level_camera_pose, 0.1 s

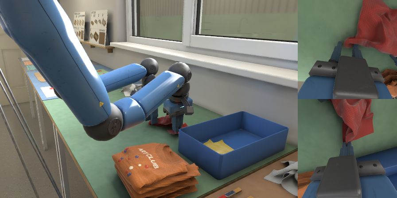R 106 385 811, 3 98 21, 89 -12 45, 3. L 9 402 930, 3 100 -2, 59 -4 -81, 36. Base. Camera 1209, 0 32 95, 100 0 0
R527596453503598521589488545003 L502601483503600498559496419036 B500500500

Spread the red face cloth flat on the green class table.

R527596453503598521589488545002 L503602483502600497558496419036
